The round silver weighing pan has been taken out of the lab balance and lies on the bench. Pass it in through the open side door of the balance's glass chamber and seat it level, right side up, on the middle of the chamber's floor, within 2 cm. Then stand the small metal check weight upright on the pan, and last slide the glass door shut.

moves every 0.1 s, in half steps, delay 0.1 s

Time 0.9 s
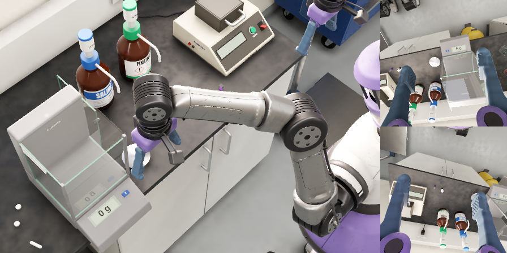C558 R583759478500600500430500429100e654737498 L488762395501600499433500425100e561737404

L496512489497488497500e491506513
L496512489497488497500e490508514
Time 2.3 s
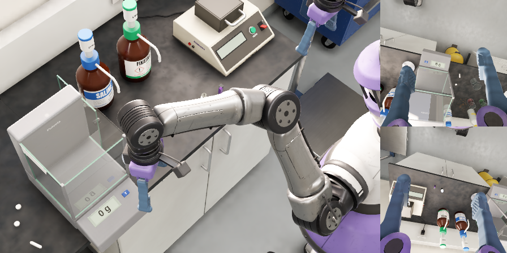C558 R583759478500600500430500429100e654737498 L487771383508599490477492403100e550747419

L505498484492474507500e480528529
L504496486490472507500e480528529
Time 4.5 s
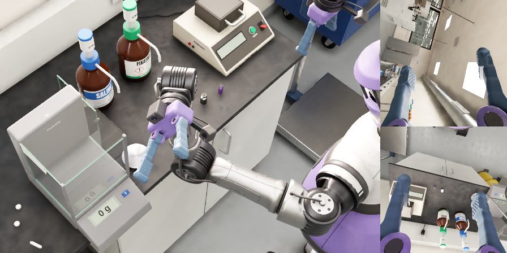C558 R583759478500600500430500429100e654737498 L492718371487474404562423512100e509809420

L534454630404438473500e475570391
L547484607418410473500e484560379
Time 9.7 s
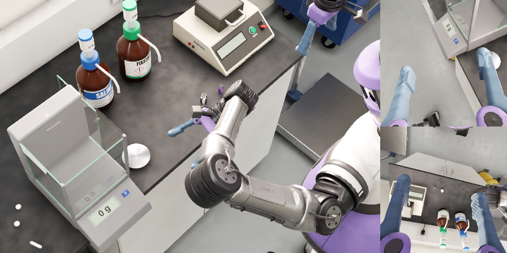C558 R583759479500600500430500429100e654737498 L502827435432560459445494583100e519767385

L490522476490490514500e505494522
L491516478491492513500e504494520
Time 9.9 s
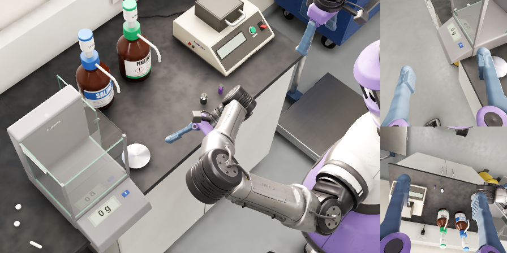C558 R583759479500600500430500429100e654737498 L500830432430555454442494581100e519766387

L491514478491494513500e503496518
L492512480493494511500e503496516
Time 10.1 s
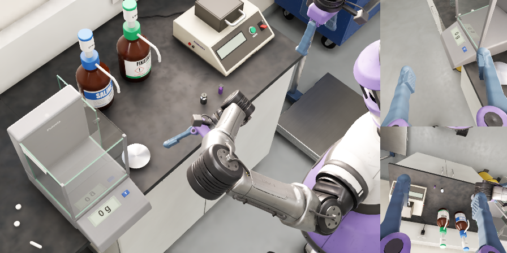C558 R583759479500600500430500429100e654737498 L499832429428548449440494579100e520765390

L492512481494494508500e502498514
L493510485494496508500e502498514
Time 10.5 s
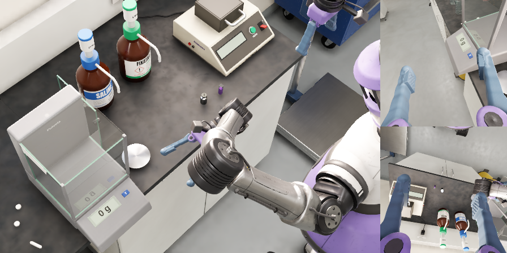C558 R583759479500600500430500429100e654737498 L498834426427542445438493578100e520765393

L496504489497498505500
L498502492497498505500
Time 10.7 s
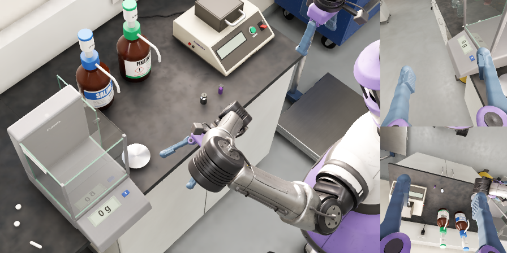C558 R583759479500600500430500429100e654737498 L497834424427539444437493577100e520764394

L499502496
L499502498
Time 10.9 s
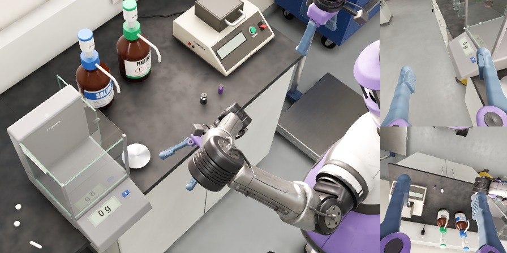C558 R583759479500600500430500429100e654737498 L497834424426537443437492577100e520764394

L499500498
hold
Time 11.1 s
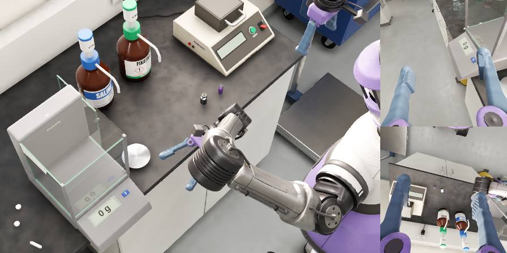C558 R583759479500600500430500429100e654737498 L497835424426537443437492577100e520765394

hold
L486520523498506501500
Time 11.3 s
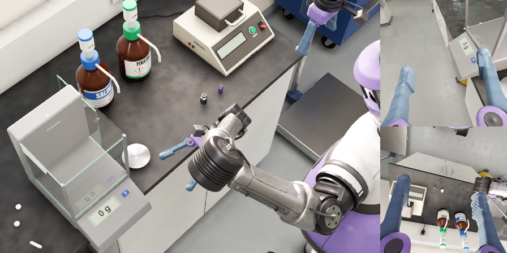C558 R583759479500600500430500429100e654737498 L497835423426537443437492577100e520765394

L470540547498512499500
L461556564497516497500
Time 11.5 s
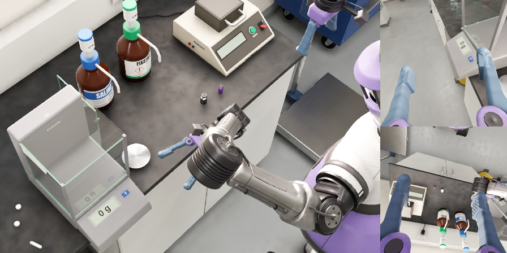C558 R583759478500600500430500429100e654737498 L495838427425536445439493579100e520766396

L457562572497520497500e492532561
L456564574497522497500e491540559
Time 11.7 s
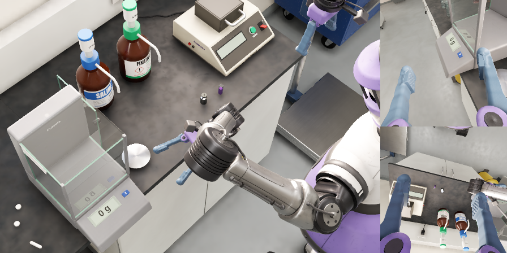C558 R583759479500600500430500429100e654737498 L490844434422537449444495583100e518769403

L454564577499524496500e474564537
L454564577499524496500e465582521
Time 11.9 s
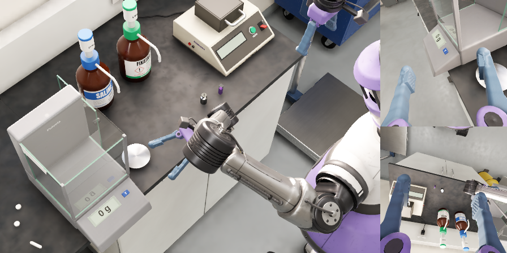C558 R583759479500600500430500429100e654737497 L485851443419537455451497587100e517774410

L455564572499522496500e467586516
L461556564499520496500e477572515
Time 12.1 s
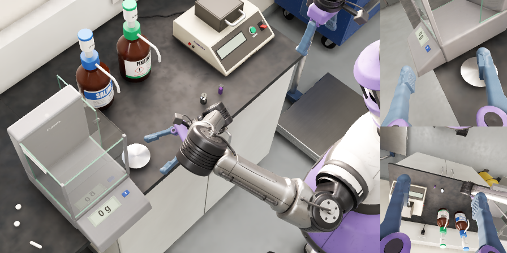C558 R583759478500600500430500429100e654737498 L480858451416538462458498591100e513783412

L466546554499516498500e485560513
L474536544499514498500e494540514
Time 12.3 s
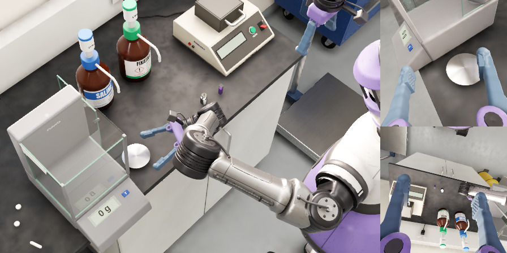C558 R583759479500600500430500429100e654737498 L476864458414539467464499593100e511791414

L480526531499512498500e497526511
L489514518e500510506
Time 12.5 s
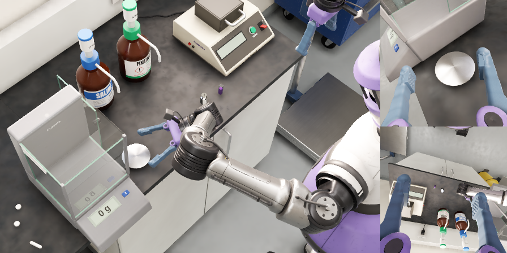C558 R583759479500600500430500429100e654737498 L474868462413539470468500595100e510796416

Le501502504
hold
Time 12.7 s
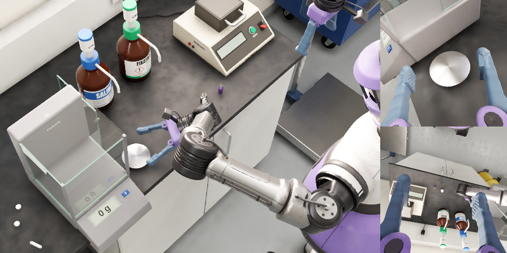C558 R583759479500600500430500429100e654737498 L473869463412539472469500595100e510797417

hold
L489514497e493518492
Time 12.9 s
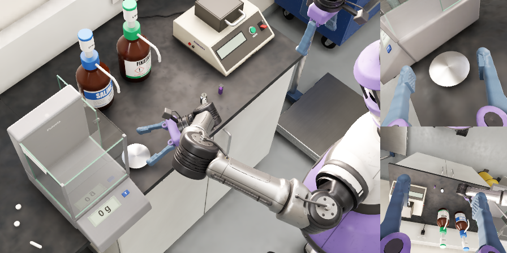C558 R583759479500600500430500429100e654737498 L473869463412539472470500595100e510797417

L477528494e487538485
L472536492e488540489
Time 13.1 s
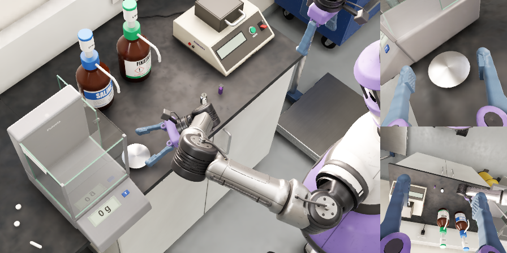C558 R583759479500600500430500429100e654737498 L471871463412539472470500595100e510799417

L472536492
L482532495
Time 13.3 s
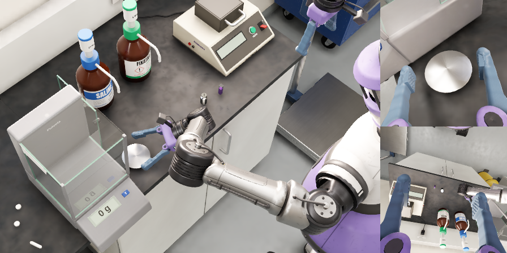C558 R583759478500600500430500429100e654737498 L468875462413539472469500595100e508803415

L491526497e496522495
L496514499e498518499
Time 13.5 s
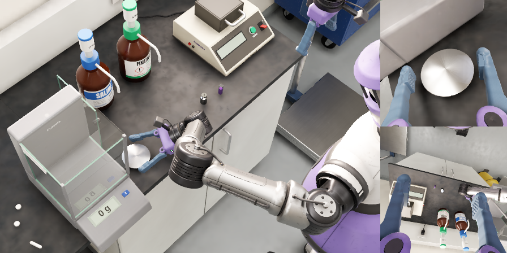C558 R583759479500600500430500429100e654737498 L466878462412539472470500595100e508806415

hold
hold
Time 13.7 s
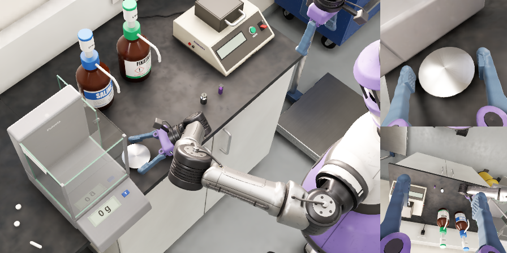C558 R583759478500600500430500429100e654737498 L466880462412539472469500595100e508808415

L502500499500500500460
L502500499500500500460
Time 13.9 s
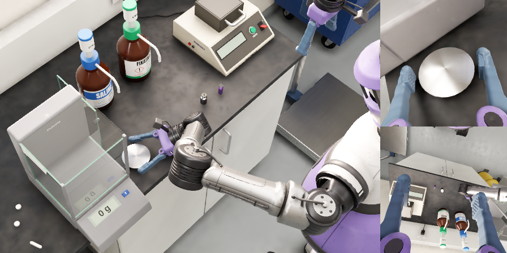C558 R583759479500600500430500429100e654737498 L466880462412539472470500595100e508808415

L500502500500500500460
L500500500500500500460
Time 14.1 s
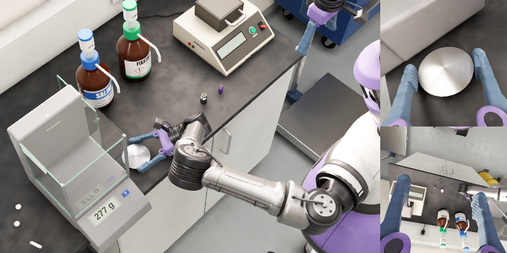C558 R583759479500600500430500429100e654737498 L466880462412539472470500595088e508808415

L500500500500500500490
L500500500500500500490
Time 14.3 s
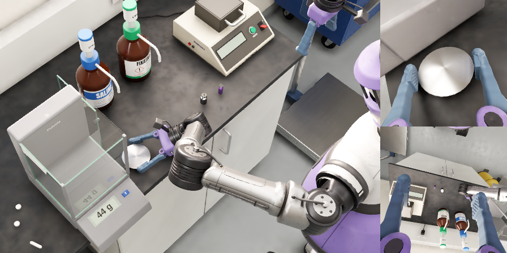C558 R583759479500600500430500429100e654737498 L466880462412539472470500595088e508808415

L500500500500500500490
hold
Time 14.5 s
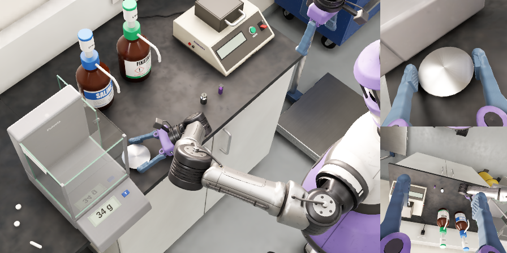C558 R583759479500600500430500429100e654737498 L466880462412539472470500595088e508808415

hold
hold
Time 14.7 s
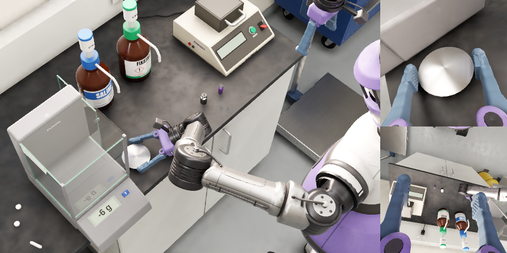C558 R583759479500600500430500429100e654737498 L466880462412539472470500595087e508808415

hold
L500482500493500498500
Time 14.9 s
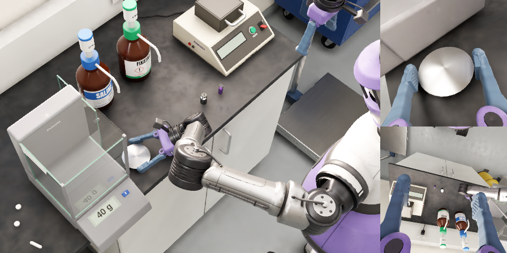C558 R583759479500600500430500429100e654737498 L466880462412539472470500595087e508808415

L499464502486500494500
L499448504478500488500
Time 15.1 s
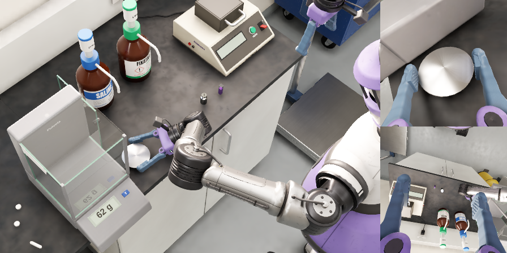C558 R583759479500600500430500429100e654737498 L466877462413539471470504595087e508807415

L499440502473500485500
L498442501471500486500
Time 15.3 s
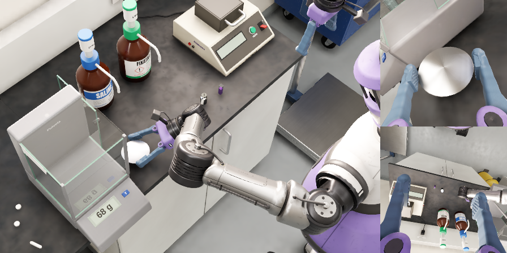C558 R583759479500600500430500429100e654737498 L466871462415541467470514594087e508804415

L498448499469498487500
L496452499469498487500
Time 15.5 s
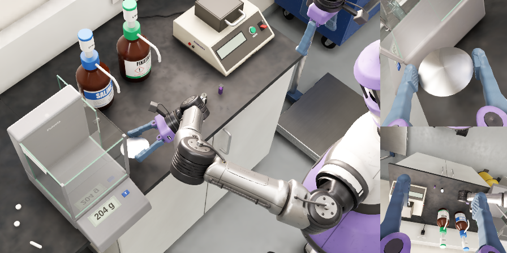C558 R583759478500600500430500429100e654737498 L466865462417541462471527592087e509800415

L494456500468500485500
L493458496468500485500
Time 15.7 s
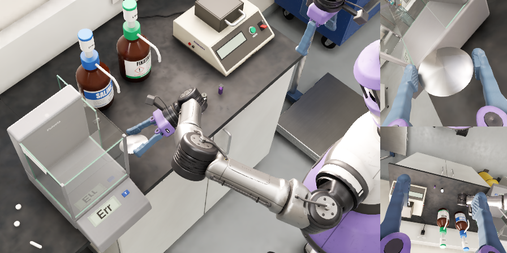C558 R583759479500600500430500429100e654737498 L465860462420541457473539588087e510797416

L492462494471500486500
L493466496476500489500
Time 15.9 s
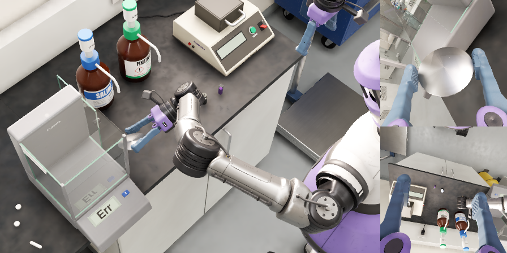C558 R583759479500600500430500429100e654737498 L464855461422540452476551582087e511795418

L495474497481500491500
L498486499488500495500
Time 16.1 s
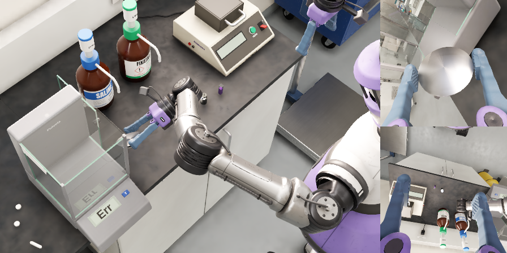C558 R583759479500600500430500429100e654737498 L463852461424539448478559577087e512793419

hold
hold
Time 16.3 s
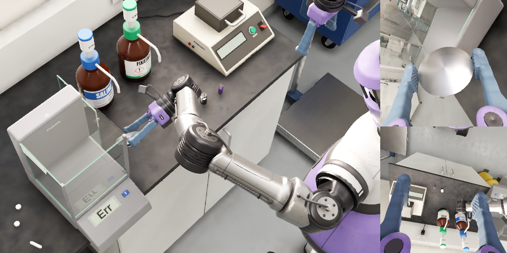C558 R583759479500600500430500429100e654737498 L463851461425538447479562575087e512792419

hold
L486498483498502499500
L470496463493502496500
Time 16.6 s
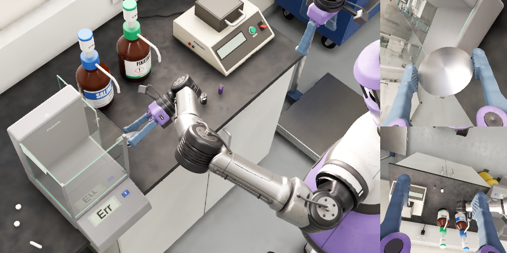C558 R583759479500600500430500429100e654737498 L463851461424538447479562575087e512792419

L458494450490502495500
L452494446488504495500
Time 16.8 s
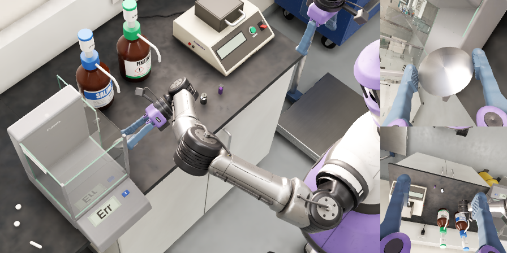C558 R583759479500600500430500429100e654737498 L460850457425538446480565574087e511792416

L451492444491502499500e485504450
L451492448497500503500e485510452
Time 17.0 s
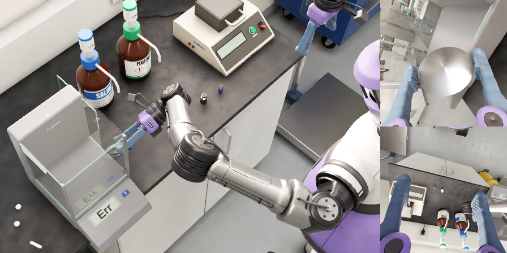C558 R583759479500600500430500429100e654737498 L455850451425537446483568571087e510791412

L450496455504496511500e485522459
L453498462510492520500e486528469
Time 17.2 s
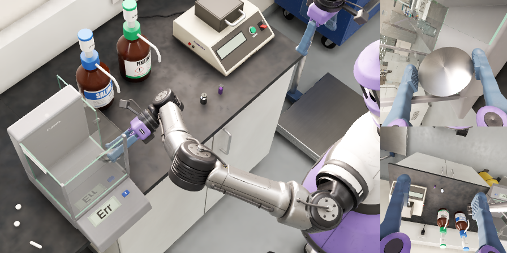C558 R583759479500600500430500429100e654737498 L449849445424536445482569570087e508792406

L463502474518490524500
L473502485520490525500
